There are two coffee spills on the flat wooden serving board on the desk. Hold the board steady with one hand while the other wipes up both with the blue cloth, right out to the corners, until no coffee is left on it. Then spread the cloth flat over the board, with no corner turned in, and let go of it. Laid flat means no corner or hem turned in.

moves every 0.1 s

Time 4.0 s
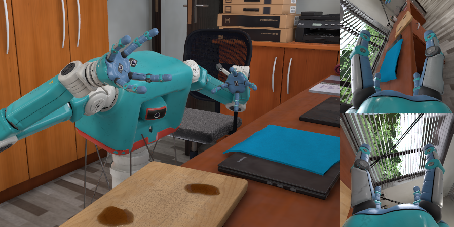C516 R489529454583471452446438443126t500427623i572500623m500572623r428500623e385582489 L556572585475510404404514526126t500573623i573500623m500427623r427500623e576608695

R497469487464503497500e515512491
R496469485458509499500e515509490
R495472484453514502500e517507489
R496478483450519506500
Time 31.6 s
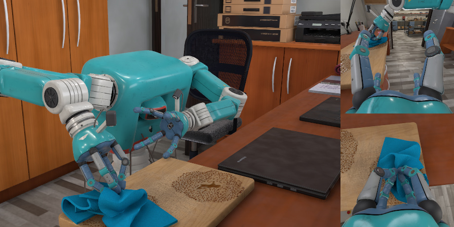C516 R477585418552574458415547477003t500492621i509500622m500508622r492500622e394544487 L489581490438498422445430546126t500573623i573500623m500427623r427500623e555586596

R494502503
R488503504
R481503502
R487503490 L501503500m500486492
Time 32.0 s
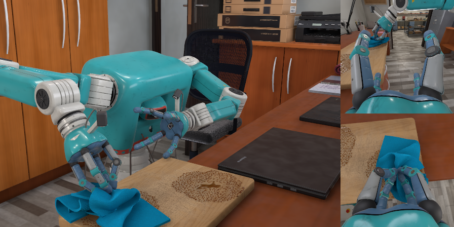C516 R473585419553574458415548477003t500492621i509500622m500508622r492500622e391544490 L489581490438498422445430546126t500573623i573500623m500428623r427500623e555586596

R502502476
R519501478
R531501491500499500500
R532501508500498500500 Lm500486493
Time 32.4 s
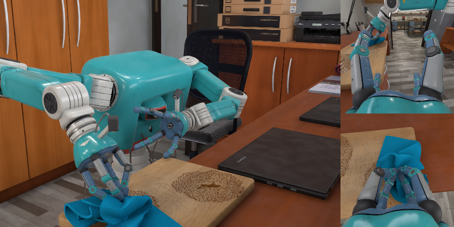C516 R479586412553574459415548477003t500492621i509500622m500508622r492500622e398544484 L489581490438498422445430546126t500573623i573500623m500427623r427500623e555586596

R525501523500498500500
R510501533500496500500
R494501536500494500500
R479501530
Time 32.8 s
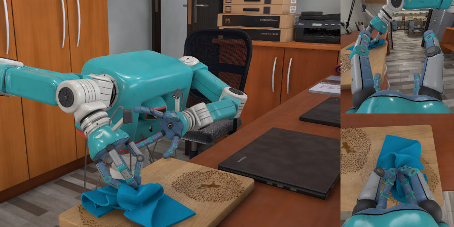C516 R483586426556574462417548471003t500492621i509500622m500508622r492500622e395543487 L489581490438497422445430546126t500573623i573500623m500427623r427500623e555586596

R468501520501501500500i461500457
R463501506501504501500
R462501493501505501500
R468501480501504500500 Lm500487494
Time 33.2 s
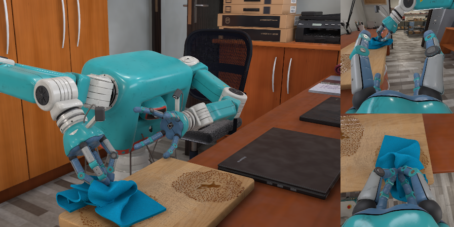C516 R468586427554574459416548475002t500492621i509500622m500508622r492500622e386543496 L489581490438497422445430546126t500573623i573500623m500427623r427500623e555586596

R475501469
R488501463
R500502461 Lm500488493
R513502464 L501504499
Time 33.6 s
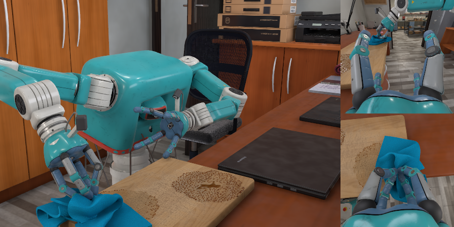C516 R466586412554574459416548476002t500492621i509500622m500508622r492500622e390544491 L489581490438497422445430546126t500573623i573500623m500427624r427500623e555586596

R523502469
R532501479 Lm500487492
R538501489
R539502501
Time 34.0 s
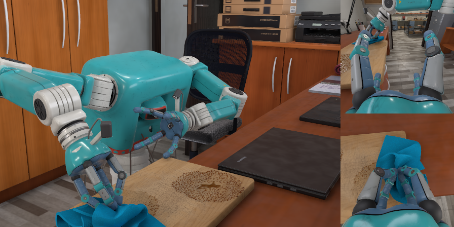C516 R479586405553574459415548476003t500492621i509500622m500508622r492500622e402544482 L489581490438498422445430546126t500573623i573500623m500428623r427500623e555586596

R537501512
R531501523
R524501531500498500500
R513501536501495500500
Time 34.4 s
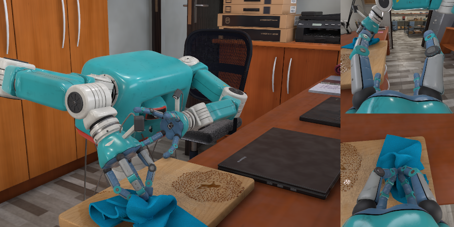C516 R491586415554574460416548474003t500492621i509500622m500508622r492500622e405544480 L489581490438498422445430546126t500573623i573500623m500428623r427500623e555586596

R502501538501492500500
R490501537500491500500
R481501534500493500500 Lm500486494
R472501527501497501500
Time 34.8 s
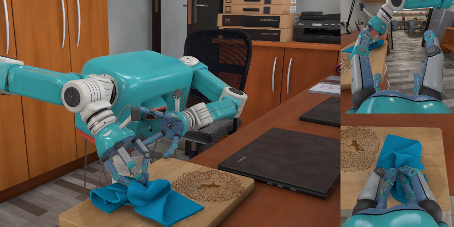C516 R487586429558573465419548466002t500492621i508500622m500508622r492500622e395543487 L489581490438498422445430546126t500573623i573500623m500427623r427500623e555586596

R465501520501501501500
R461501509501505500500
R460502498501508500500
R463502487501508501500
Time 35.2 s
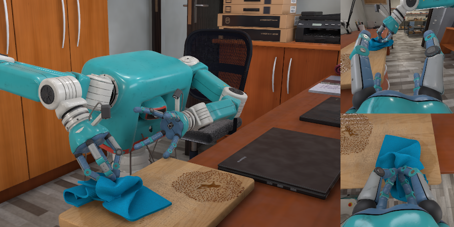C516 R470586432555574461417548472002t500492621i508500622m500508622r492500622e385541497 L489581490438498422445430546126t500573623i573500623m500427624r427500623e555586596

R466501477501506501500 Lm500487492
R474501469
R484502463500502500500
R496501461
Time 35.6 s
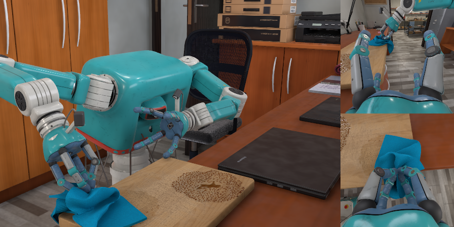C516 R462586419553574459415548476002t500492621i508500622m500508622r492500622e385542496 L489581490438498422445430546126t500573623i573500623m500428623r427500623e555586596

R505501461
R517501465
R526501470
R533501480
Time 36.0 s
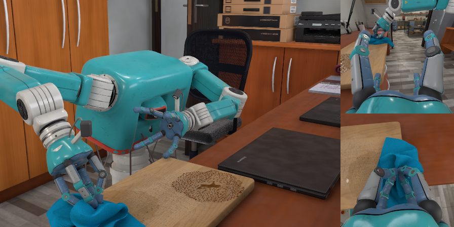C516 R470586405553574459415547477002t500492621i508500622m500508622r492500622e396543486 L489581490438498422445430546126t500573623i573500623m500427623r427500623e555586596

R538501489500500500500
R540501501
R538501512
R535500520
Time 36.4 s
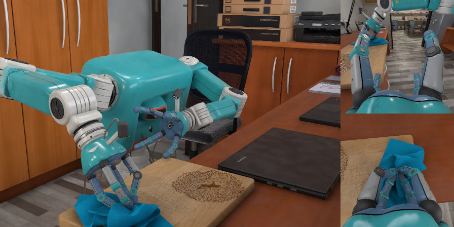C516 R486586407553574459415547476002t500492621i508500622m500508622r492500622e405544480 L489581490438498422445430546126t500573623i573500623m500427623r427500623e555586596

R533500524
R532501526501495500500
R532501527501489500500
R531501527500487500500
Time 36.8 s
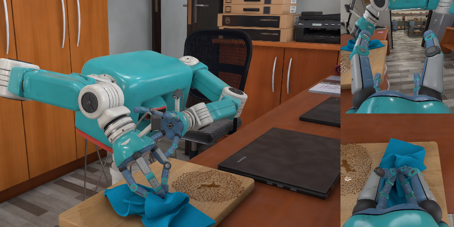C516 R497586417556574463417547470002t500492621i508500622m500508622r492500622e408544478 L489581490438498422445430546126t500573623i573500623m500428623r427500623e555586596

R531501527500486500500
R532501526500485500500i461500458
R532501526501485500500
R531501527501485500500 Lm500486494
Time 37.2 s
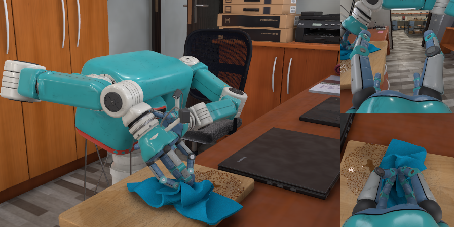C516 R510586429562574475425547454002t500492621i508500622m500508622r492500622e413545476 L489581490438498422445430546126t500573623i573500623m500428623r427500623e555586596

R531501527501485500500
R527501523500488500500
R521501517500491500500
R513501511 Lm500486492
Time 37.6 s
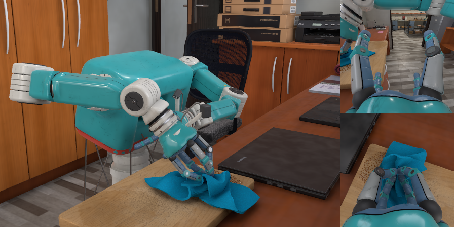C516 R522586439566574486434547441002t500492621i508500622m500508622r492500622e419546474 L489581490438498422445430546126t500573623i573500623m500428624r427500623e555586596

R505501505501498500500
Lm500486491
Lm500486491
Lm500486490
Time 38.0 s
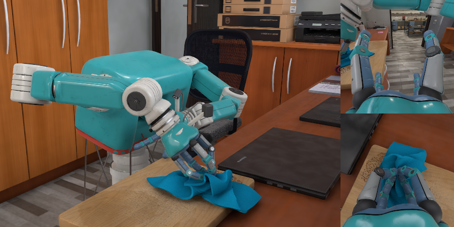C516 R522586440566574487435547441002t500492621i508500621m500508622r492500622e420546473 L489581490438498422445430546126t500573623i573500623m500428625r427500623e555586596

R503502502
R507502503 Lm500486489
R515501508
R521501513
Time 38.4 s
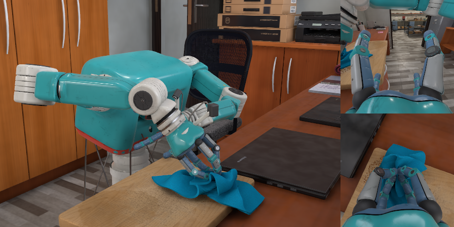C516 R526587442566574487435548441002t500492621i508500622m500508622r492500622e422546473 L489581490438498422445430546126t500573623i573500623m500428621r427500623e555586596

R517501522
R505501529
R488501529 Lm500485494
R474501524
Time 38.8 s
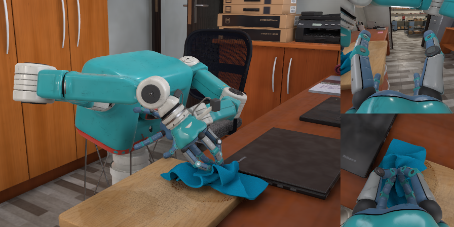C516 R527587452566574487435547441002t500492621i508500622m500508622r492500622e421545473 L489581490438497422445430546126t500573623i573500623m500428621r427500623e555586596

R465501511
R462502497
R467502483 Lm500486494
R475501471500502501500
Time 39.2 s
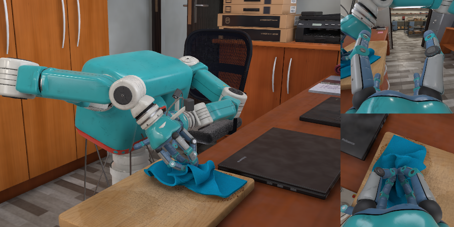C516 R512587450566574487435548441002t500492621i508500622m500508622r492500622e408543478 L489581490438497422445430546126t500573623i573500623m500427622r427500623e555586596

R488501464500505501500
R500502462501508500500
R514502465500507500500
R525501471 Lm500487493
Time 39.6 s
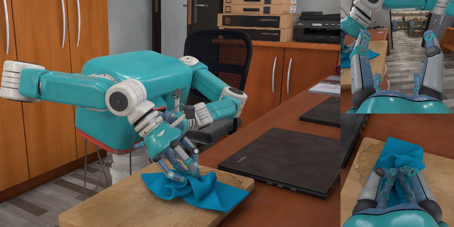C516 R513587437565574482430548447002t500492621i508500622m500508622r492500622e413545476 L489581490438498422445430546126t500573623i573500623m500427623r427500623e555586596

R533501481500499501500
R537502492500495500500
R537502505500493500500
R535501516500494500500
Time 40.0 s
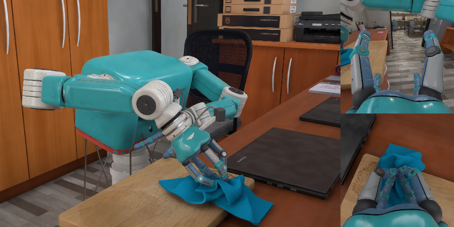C516 R530587434566574486434548442002t500492621i508500622m500508622r492500622e427548471 L489581490438498422445430546126t500573623i573500623m500427623r427500623e555586596

R531501524500496500500
R527501530 Lm500487493
R518501534 L501503499
R508501537
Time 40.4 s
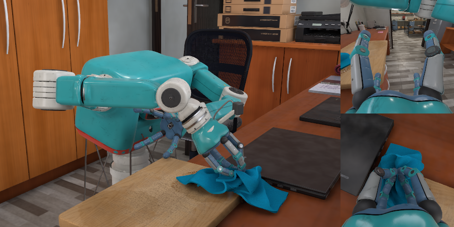C516 R539587445566574487435547440002t500492621i508500622m500508622r492500622e433548470 L489581490438498422445430546126t500573623i573500623m500427623r427500623e555585596

R492501534
R477501528
R467501522
R463501517
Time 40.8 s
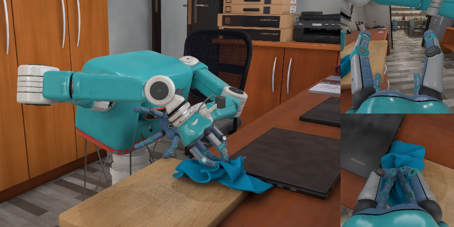C516 R531587457566574487435548440002t500493621i508500622m500508622r492500622e423546472 L489581490438498422445430545126t500573623i573500623m500427623r427500623e555585596

R461501510
R460501501
R462502489
R465502479
